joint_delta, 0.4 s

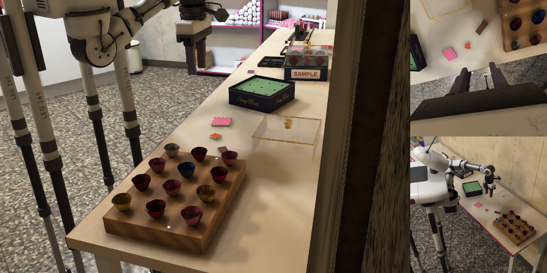R joints -89 112 67 126 59 95 115, 562 110 229, 0 0 -100, 38 -92 0, 48. Torso joints 639. Base. Camera 1292 -541 510, -66 60 -44, 69 72 -6

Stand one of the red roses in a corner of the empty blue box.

R686490572429557483283500 B500500500
